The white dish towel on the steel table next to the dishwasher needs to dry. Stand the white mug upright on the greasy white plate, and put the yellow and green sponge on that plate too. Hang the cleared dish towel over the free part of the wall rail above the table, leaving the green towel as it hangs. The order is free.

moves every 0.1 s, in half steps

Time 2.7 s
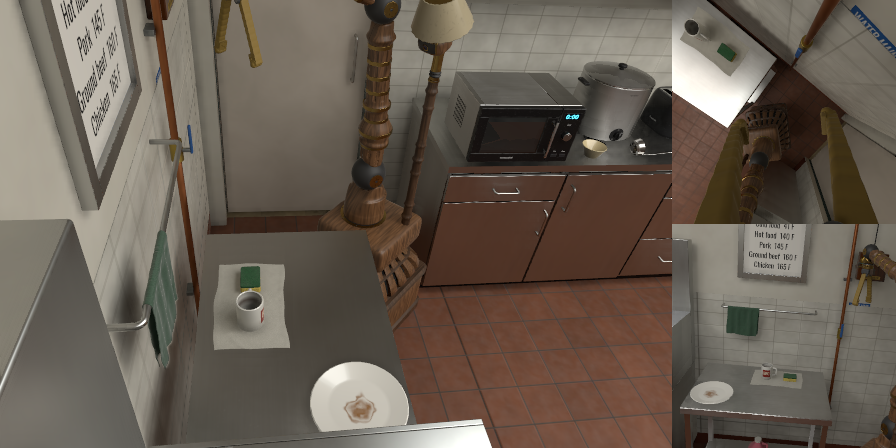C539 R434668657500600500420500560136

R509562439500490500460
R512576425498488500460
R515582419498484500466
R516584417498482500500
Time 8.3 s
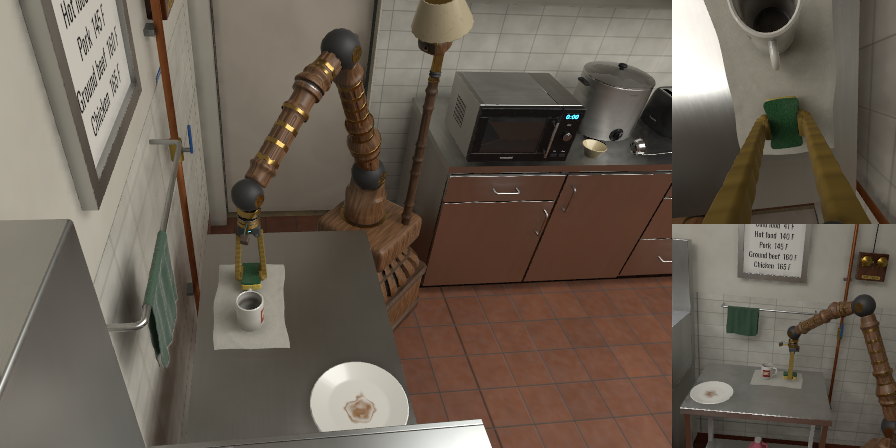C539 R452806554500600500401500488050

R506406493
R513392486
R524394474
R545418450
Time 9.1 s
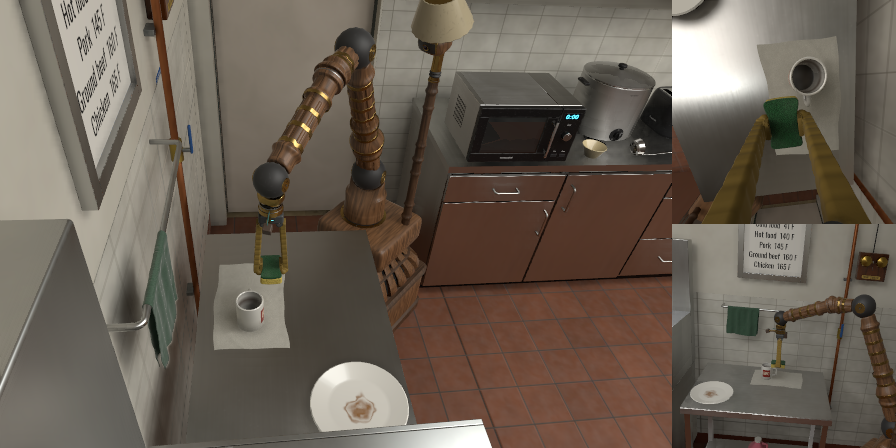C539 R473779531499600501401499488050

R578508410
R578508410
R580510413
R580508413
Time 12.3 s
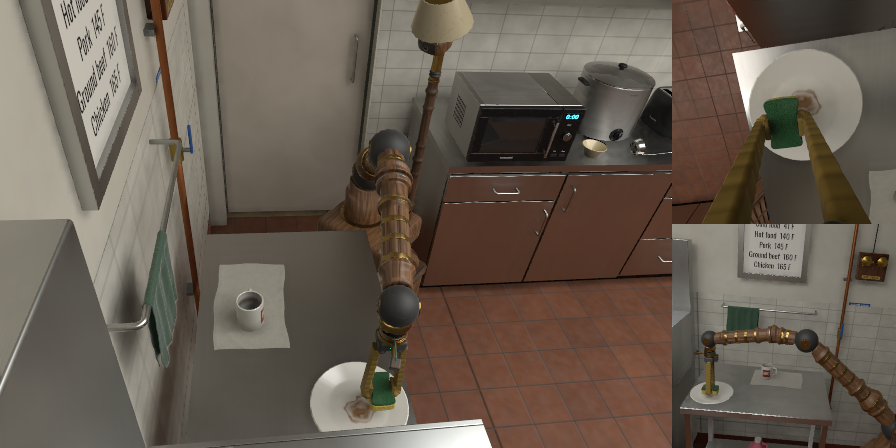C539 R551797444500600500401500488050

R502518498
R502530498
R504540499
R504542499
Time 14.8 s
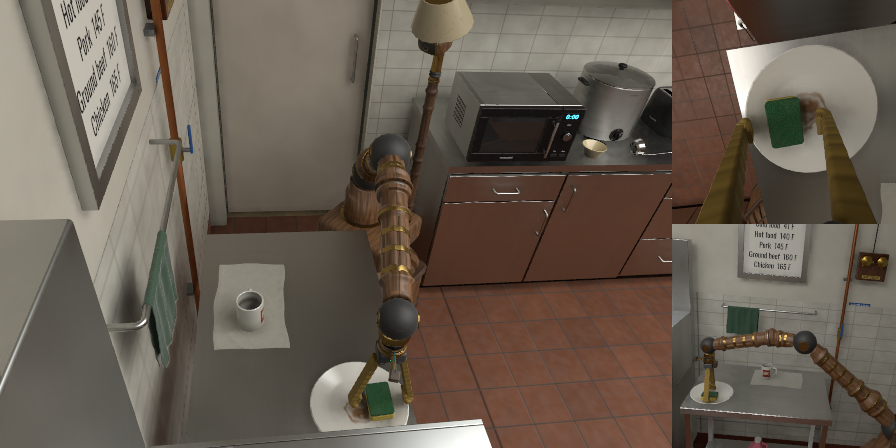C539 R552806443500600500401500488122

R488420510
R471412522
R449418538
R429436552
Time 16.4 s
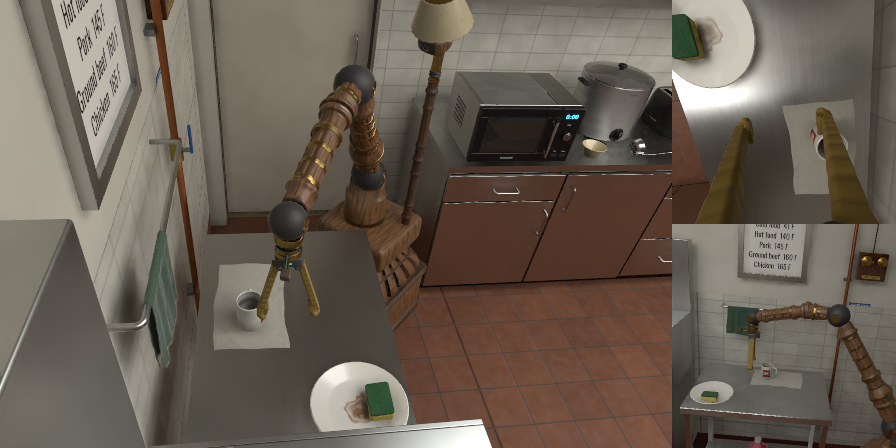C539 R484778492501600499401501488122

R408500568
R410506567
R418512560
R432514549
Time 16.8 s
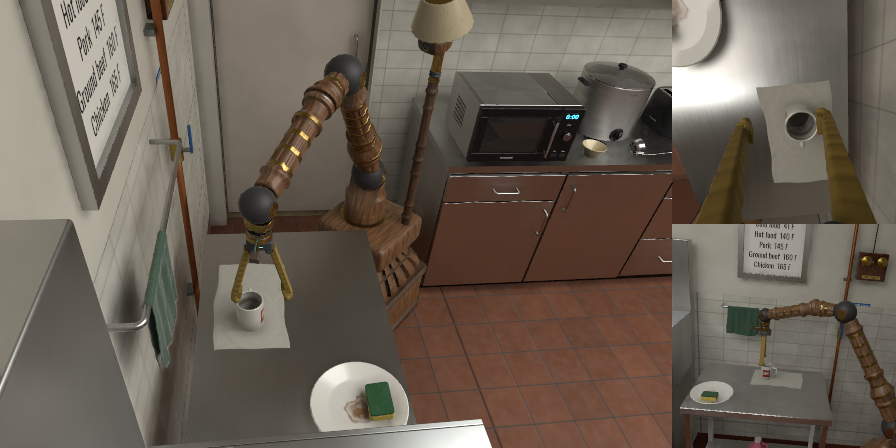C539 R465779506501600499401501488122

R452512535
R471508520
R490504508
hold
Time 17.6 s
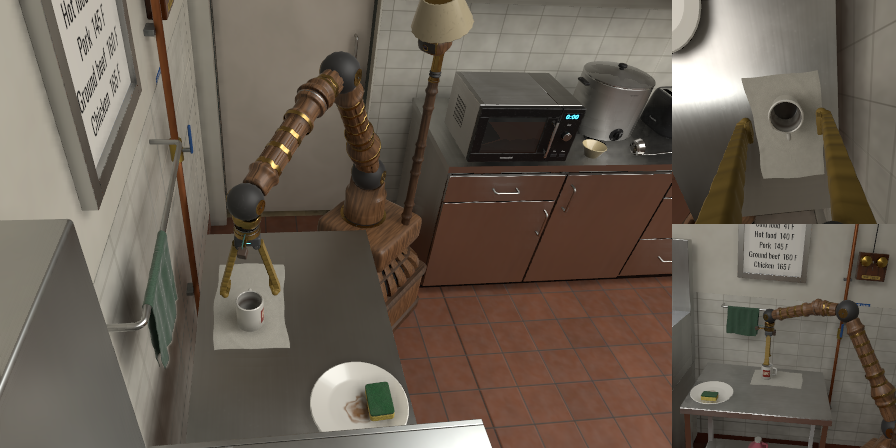C539 R458782511500600500401500488122

R500544500
R500568502
R500578502
R500570502
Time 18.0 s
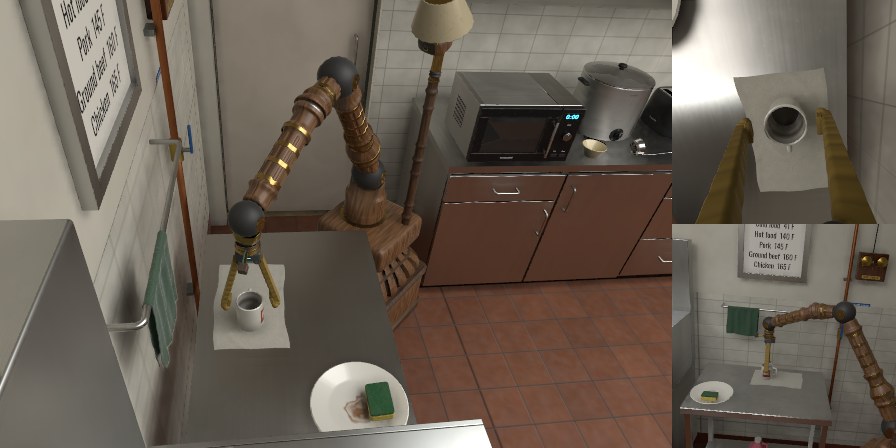C539 R458797512500600500401500488122

R502548502
R500524500
hold
hold
hold
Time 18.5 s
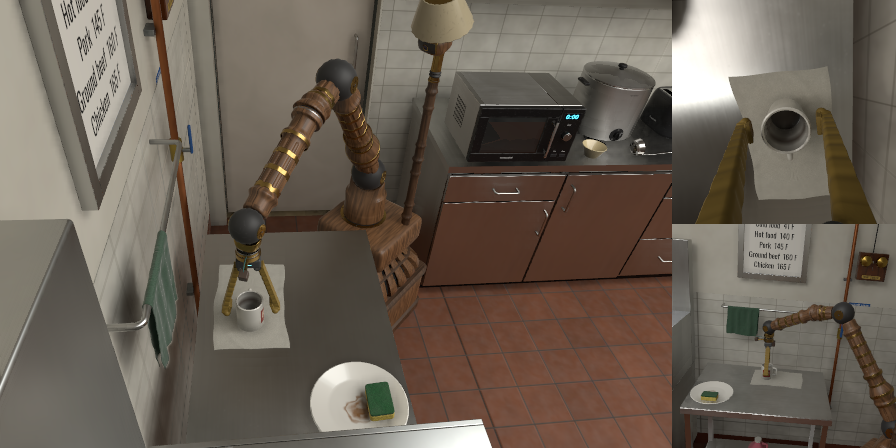C539 R458802512500600500401500488122

R500500500500500500460
R500500500500500500460
R500498500500500500460
hold
R500500500500500500460
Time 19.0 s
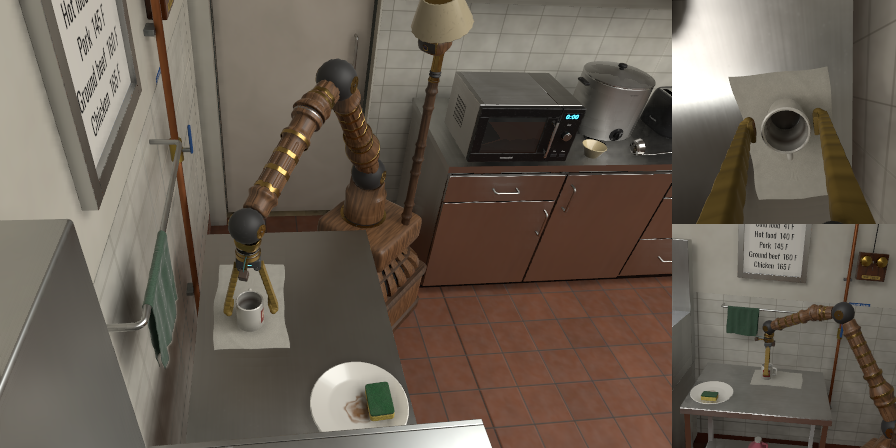C539 R458801512500600500401500488106

R502500500500500500464
hold
hold
hold
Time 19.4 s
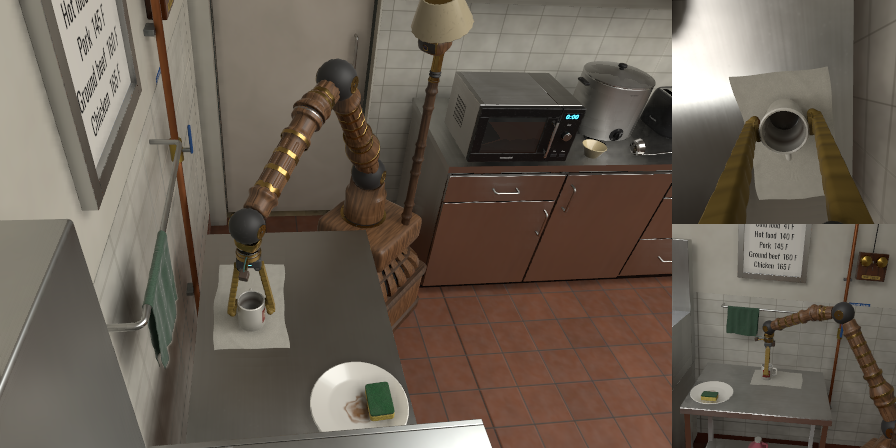C539 R458802512500600500401500488089

hold
R500488500
R500466500
R508440491
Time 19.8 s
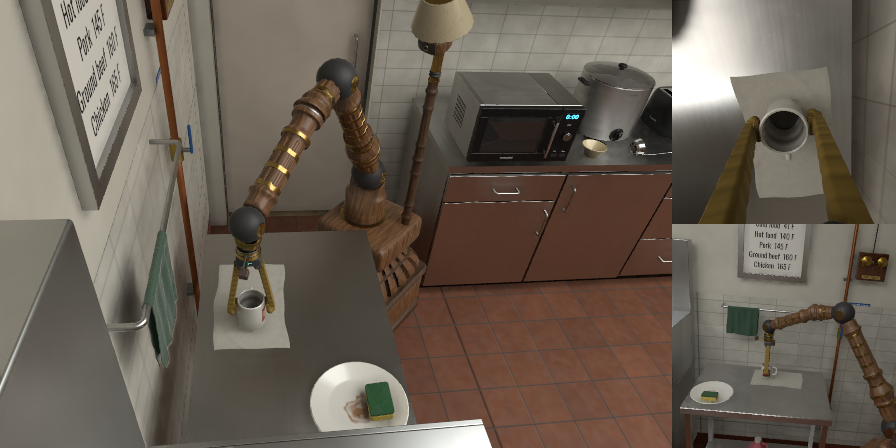C539 R458799512500600500401500488089

R521414480
R541414460
R565438436
R580470421
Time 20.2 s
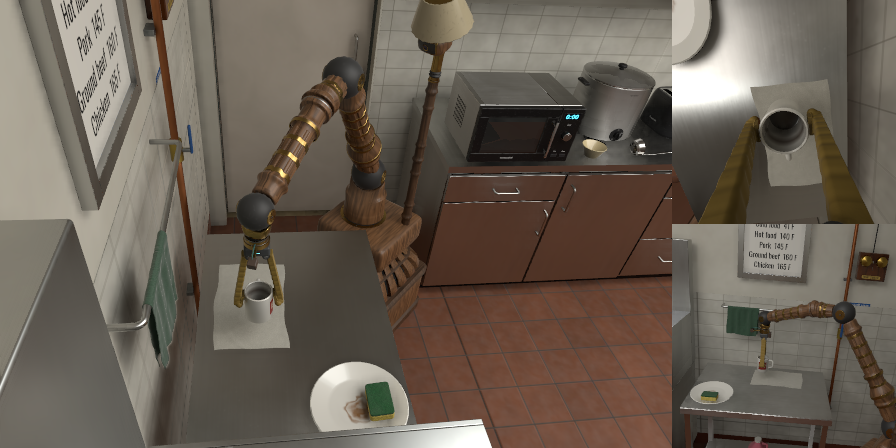C539 R467783503500600500401500488089

R588488414
R588496414
R588498414
R588500414
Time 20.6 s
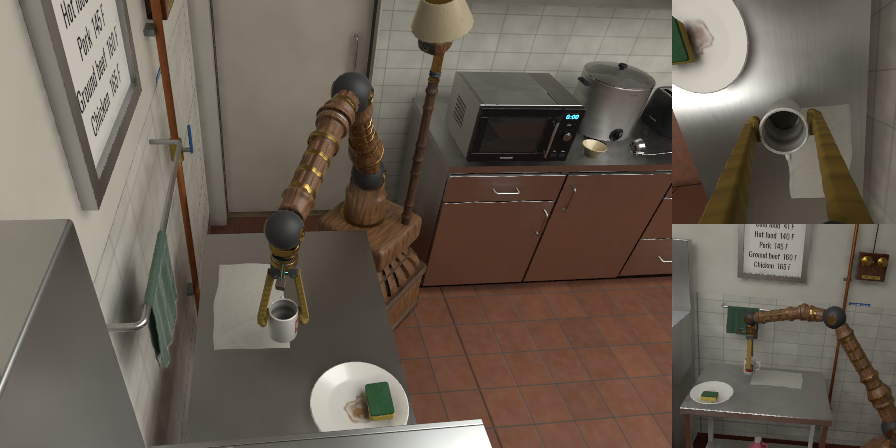C539 R486781484500600501401500488089

R588500414
R588498414
R590498415
R588500414
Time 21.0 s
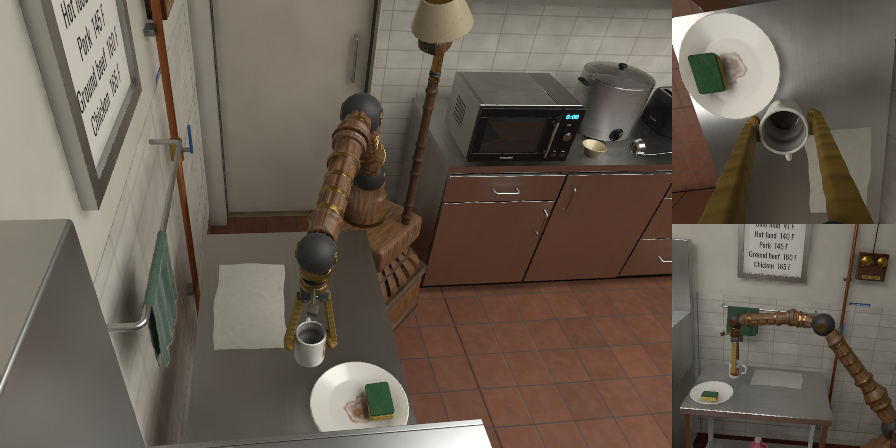C539 R506781465500600501401500488089

R587506416
R585512418
R578520423
R564524438
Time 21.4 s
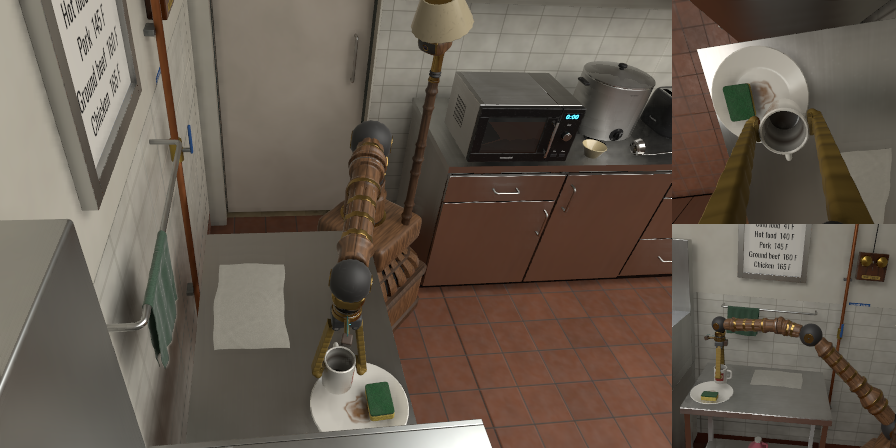C539 R524784447500600501401500488089

R546522457
R524512474
R510504490
hold
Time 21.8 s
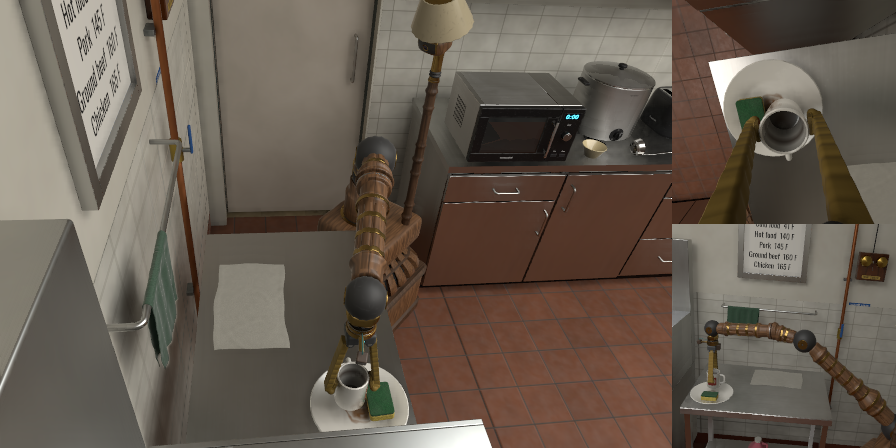C539 R531788441500600500401500488089

hold
hold
R500510500
R500526500
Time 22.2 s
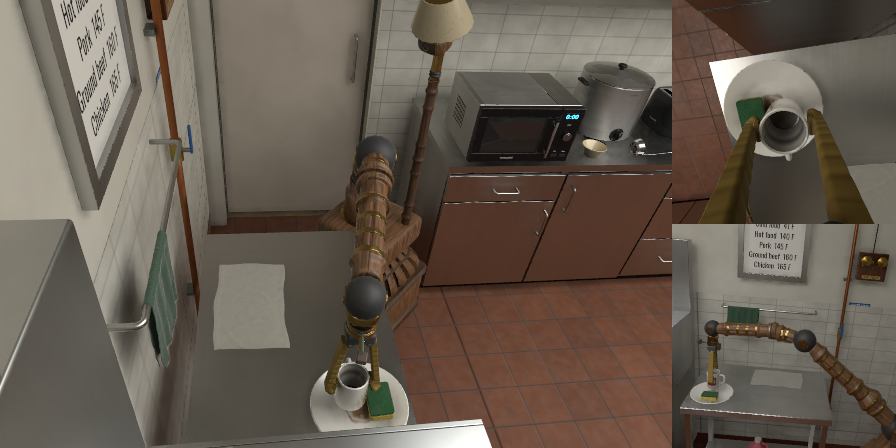C539 R531789440500600500401500488089

R500536500
R500536502
R500528502
R500518502
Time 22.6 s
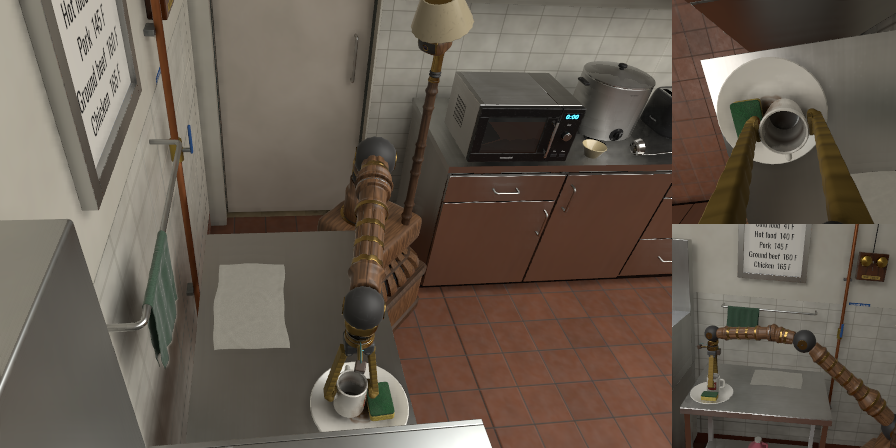C539 R531797441500600500401500488089

R500512500
R500508500
R500504500
hold
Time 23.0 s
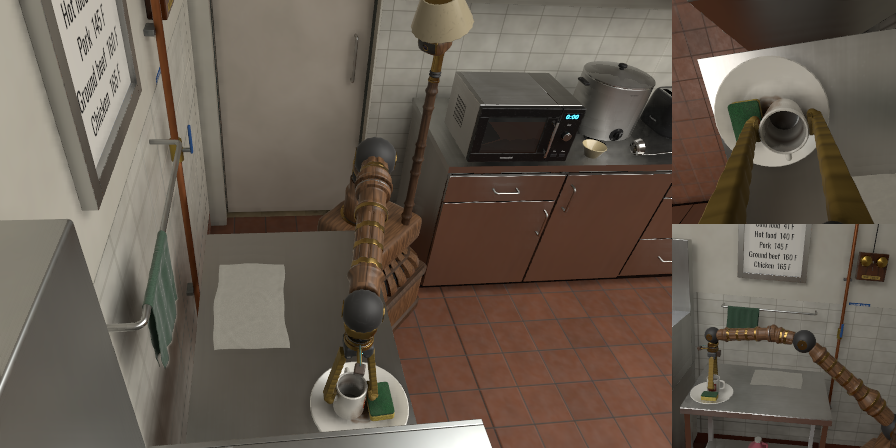C539 R531799441501600500401501488089

hold
R500498500
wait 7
R500500500500500500523
hold
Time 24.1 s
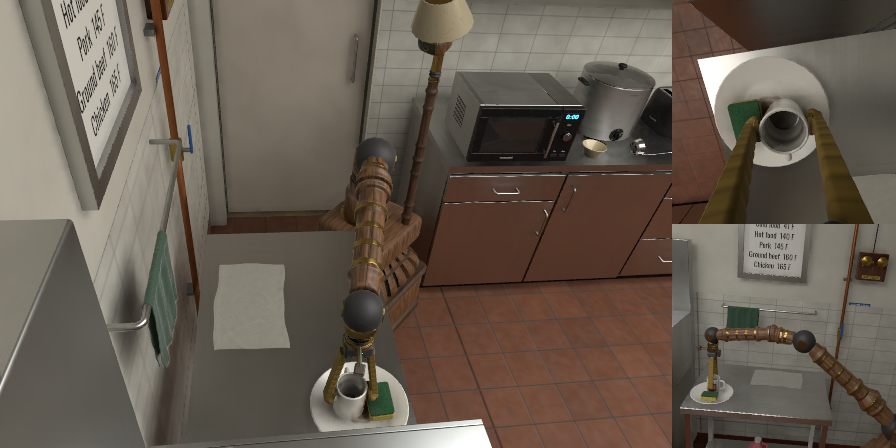C539 R531799440501600500401501488089

hold
hold
hold
hold
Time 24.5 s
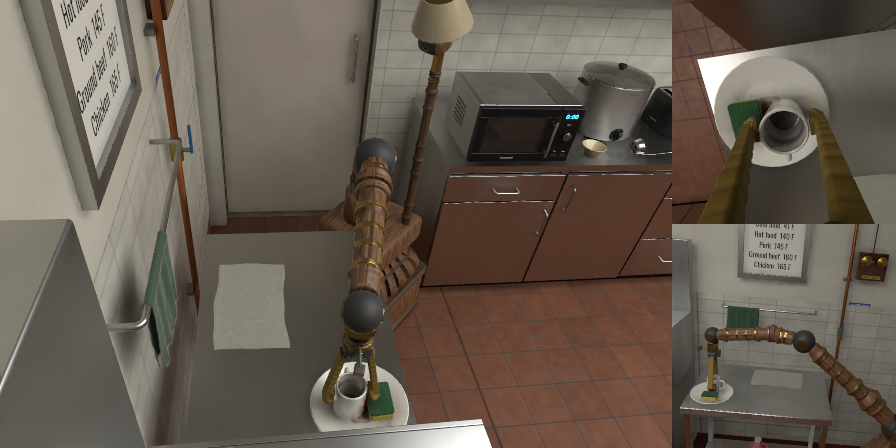C539 R531799440501600500401501488100

hold
hold
R500494500
R500478500
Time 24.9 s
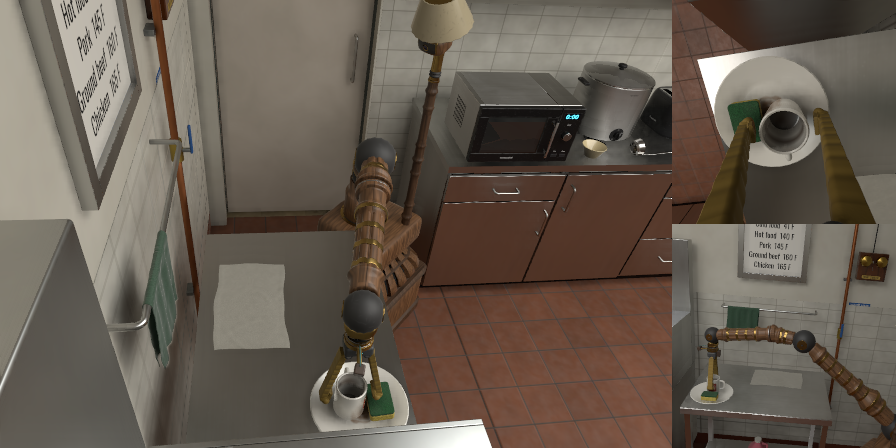C539 R531798440500600500401500488112

R500458502
R500430502
R494408507500504502500
R473406523500516502500
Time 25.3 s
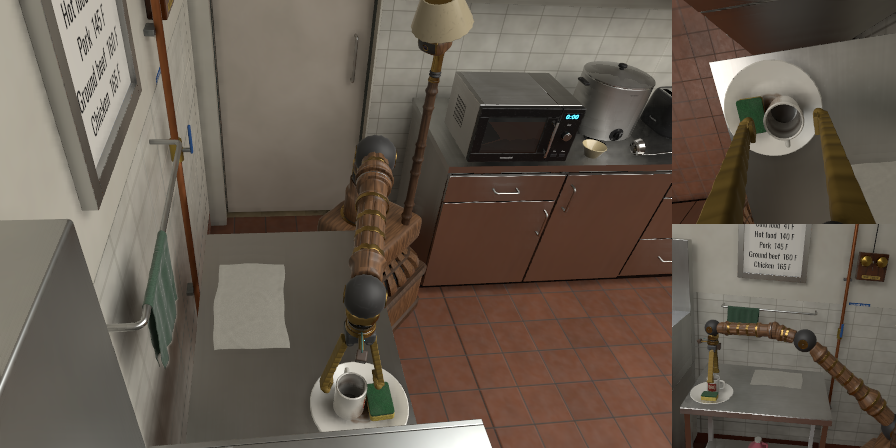C539 R530784441500600500401500489112

R448424542500530500500
R426462560500540498500
R416494570500548500500
R418510568500552500500
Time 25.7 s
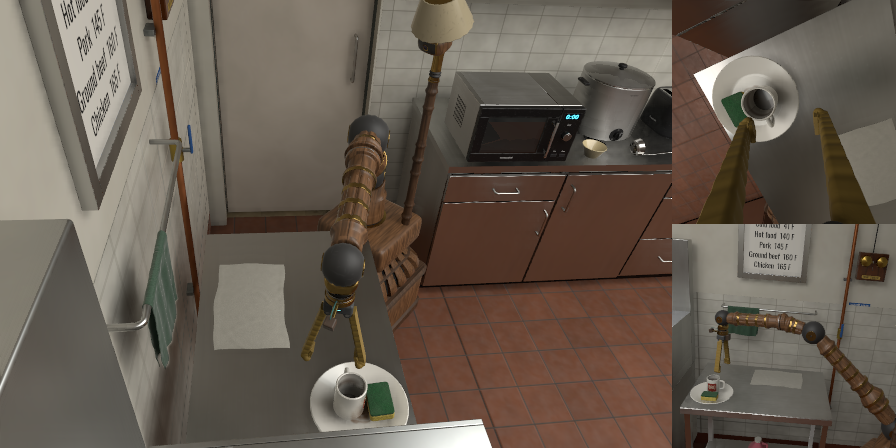C539 R516775453500600499402500518112

R423512563502552500500
R426512560502552500500
R428510560502552500500
R428510558502552502500
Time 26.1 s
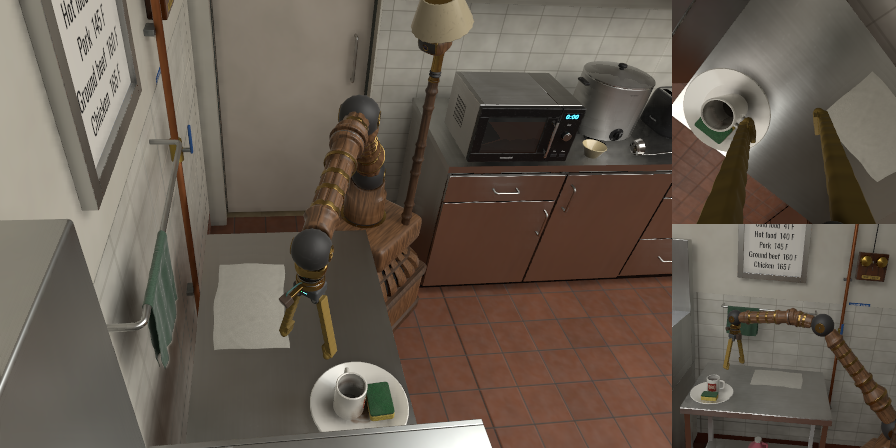C539 R499778467501600500417501555112

R430512559502552502500
R428516558500552500500
R428518558500552500500
R425528562502552502500
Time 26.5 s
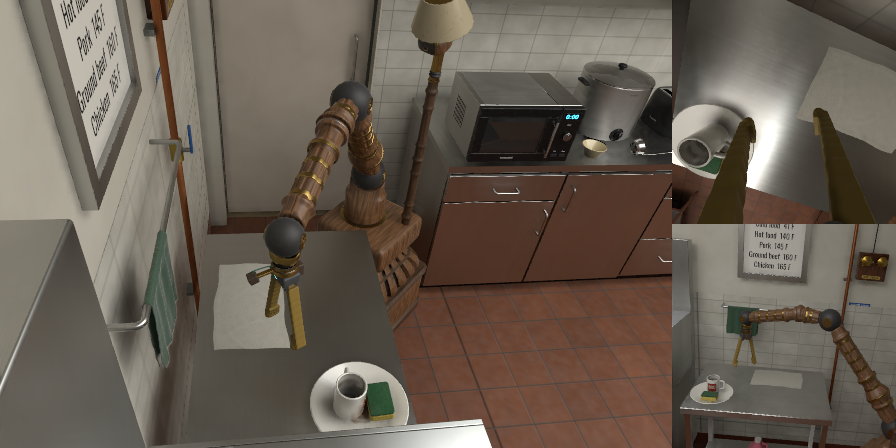C539 R483781479501600499445501584112

R425540562502552502500
R428556558502548500500
R433572555502542500500
R443578547502530502500
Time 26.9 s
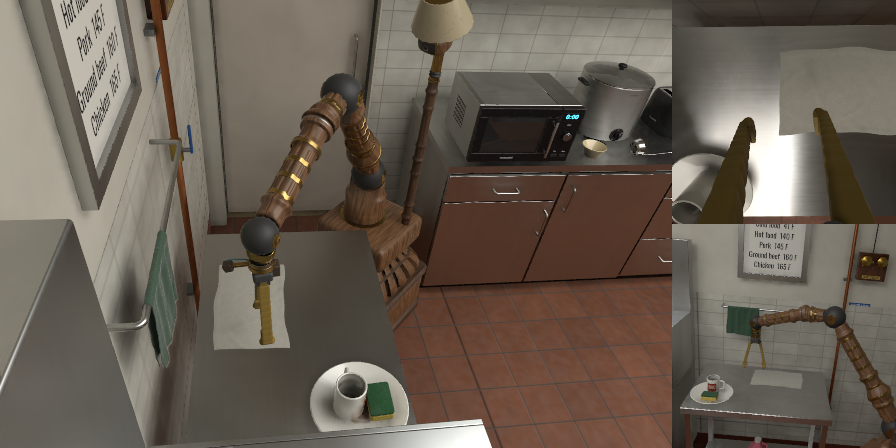C539 R468794492501600500479500598112

R455574537500518502500
R470560524
R483540515
R492520507
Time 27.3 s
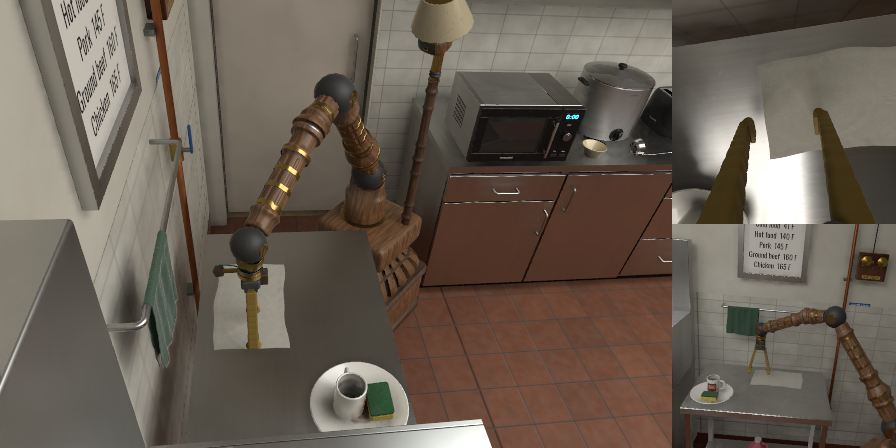C539 R460807498501600500487501599112

hold
hold
hold
hold
R500500500500500500460
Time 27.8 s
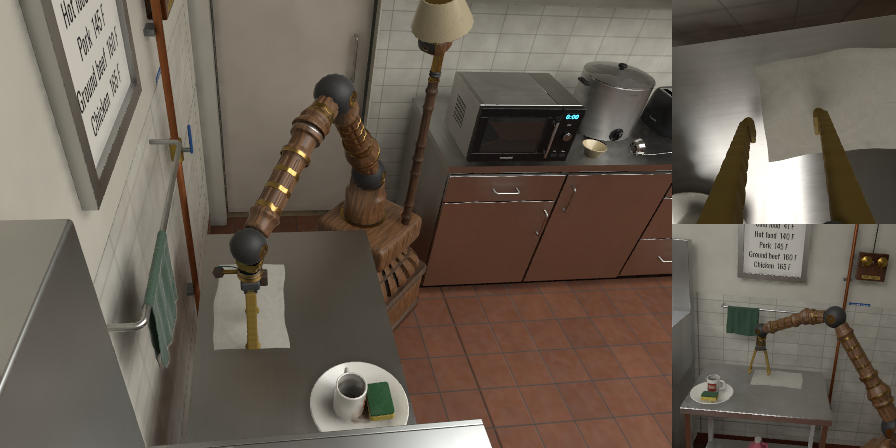C539 R460808499500600500487500599112

R500504500500500500460
R500508500500500500460
R500510500
R500510500
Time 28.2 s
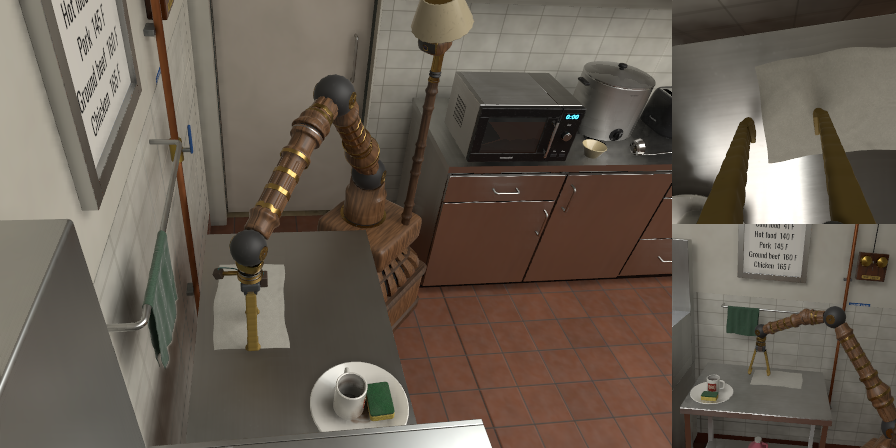C539 R460809499500600500487500599112

R500510500
R500512500500500500460
R500512500500500500460
R502510502500500500464
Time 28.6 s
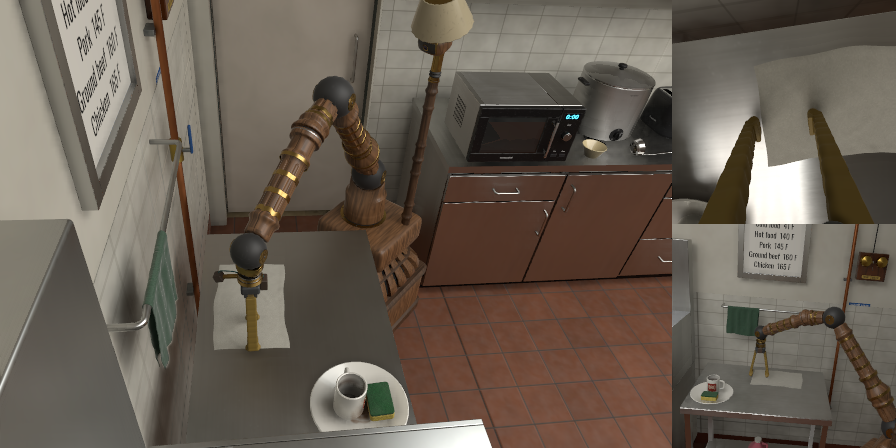C539 R460812498500600500487500599087

R502510502
R500510500
R500510500
R500500500
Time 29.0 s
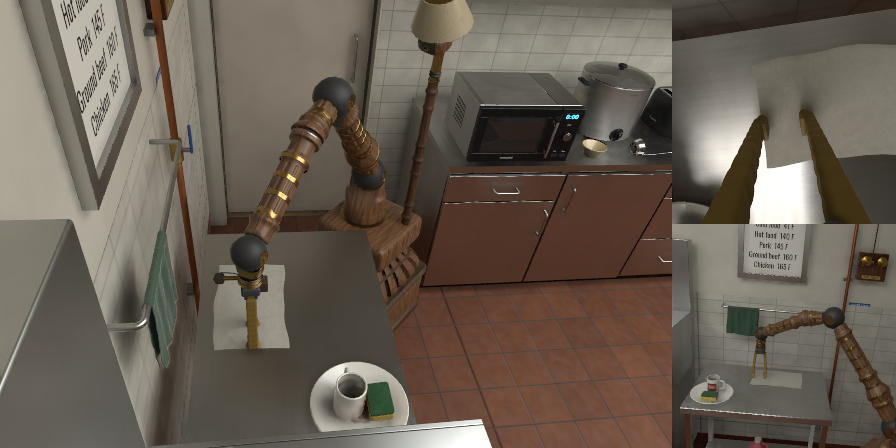C539 R460814499500600500487500599060

hold
R500500500
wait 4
R500502500
hold
hold
R500502500500500500490
R500502500500500500490
R500502502500500500490
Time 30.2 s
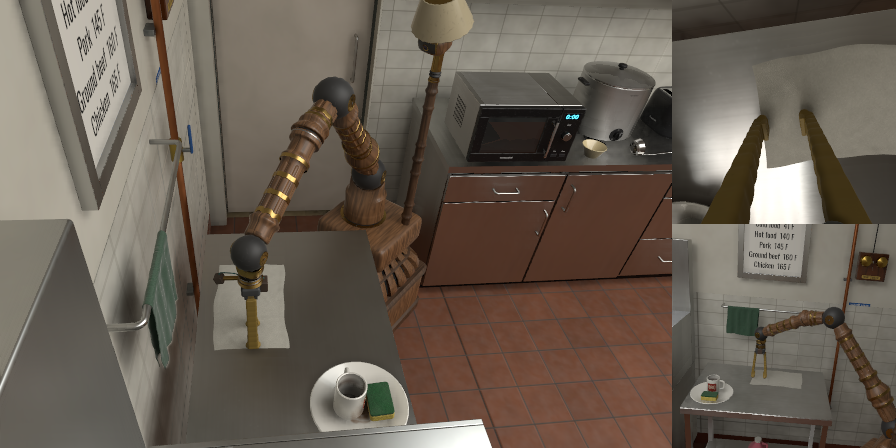C539 R460814499500600500487500599059

hold
R500502500500500500490
R500504500500500500490
R500504500500500500490
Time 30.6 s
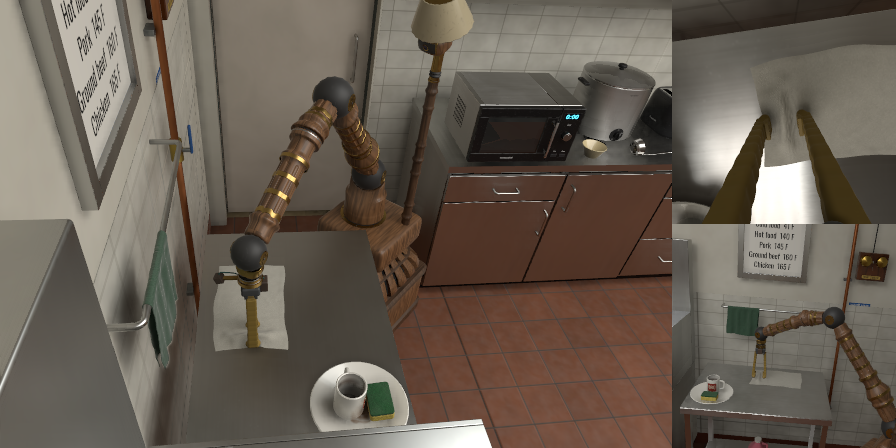C539 R460814499500600500487500599050

R500504500500500500490
hold
R500504500500500500490
R500504500500500500490
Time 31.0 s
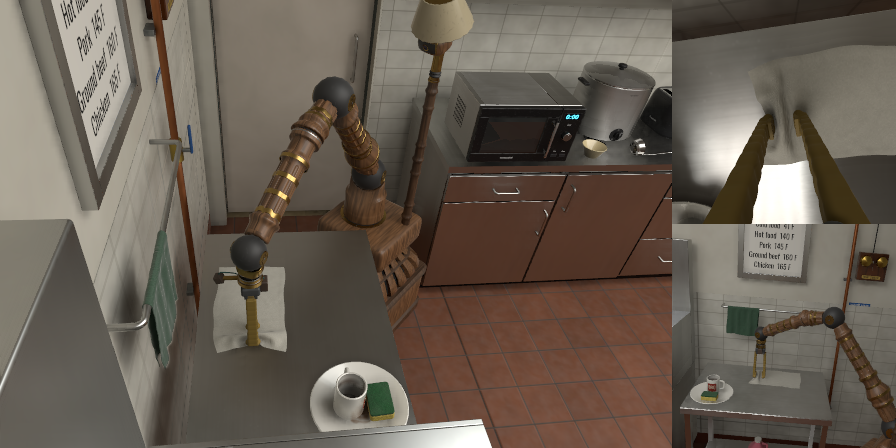C539 R460814499500600500487500599036

R500504500500500500490
R500504500502500500490
R500504500502500500490
R502504502500500500490
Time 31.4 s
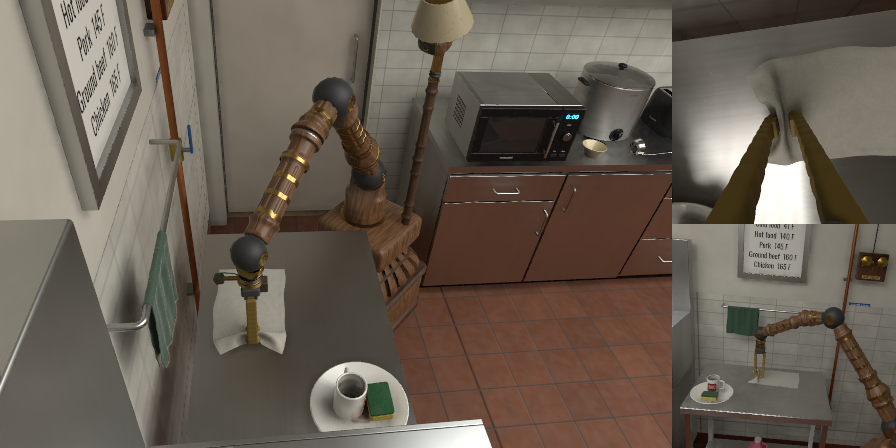C539 R460814498500600500487500599016

R502504502500500500491
R500504500500500500493
R500504500500500500495
hold
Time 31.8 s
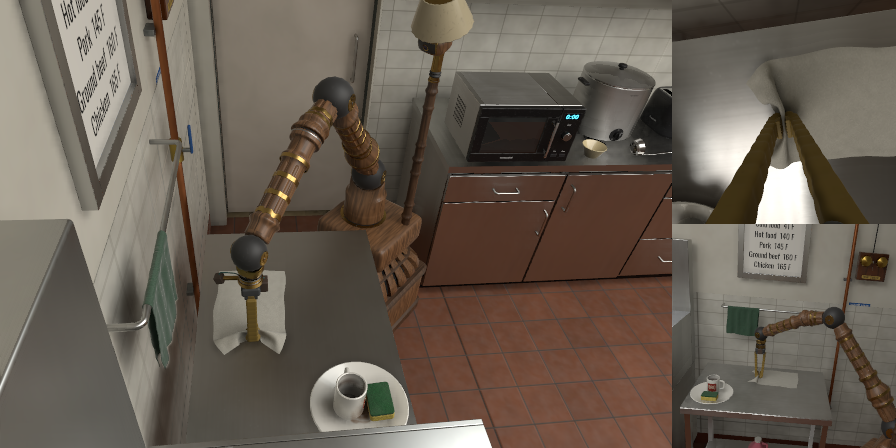C539 R460814498500600500487500599002

hold
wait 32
R499484504
R498460510
R498430520
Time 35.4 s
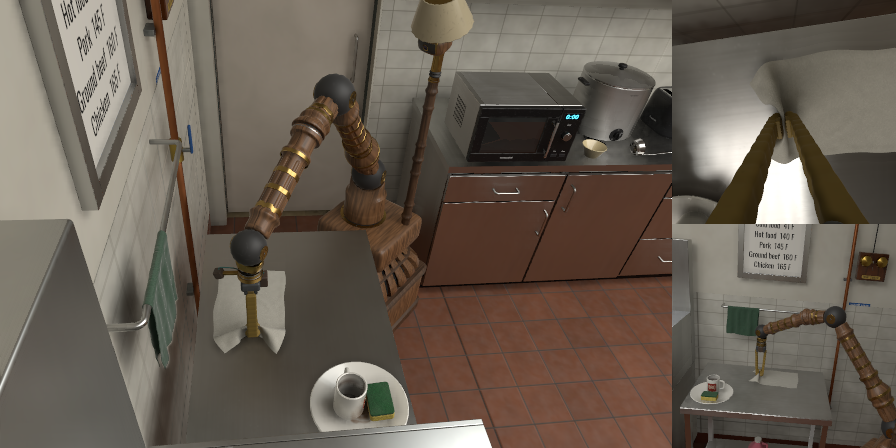C539 R460808500500600500487500599002

R498410530
R494398540
R492394547
R493392554
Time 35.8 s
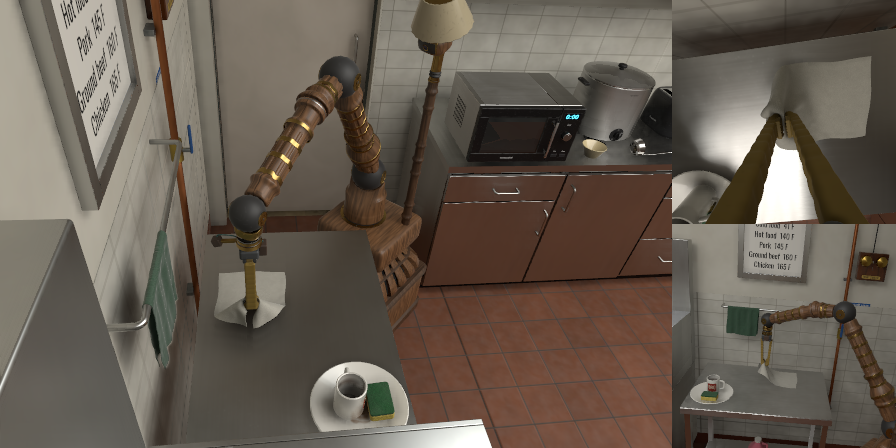C539 R458786509500600499487501599002

R493394554504500501500
R491394553507494506500
R490394555512486513500
R489394553515480517500
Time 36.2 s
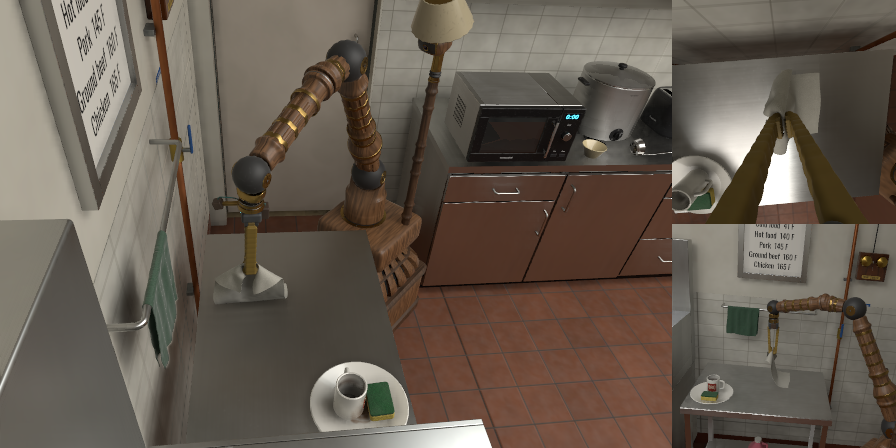C539 R457762521493600504480495598002

R488394548518476520500
R489388543521472525500
R488388538525470528500
R485384532524468530500
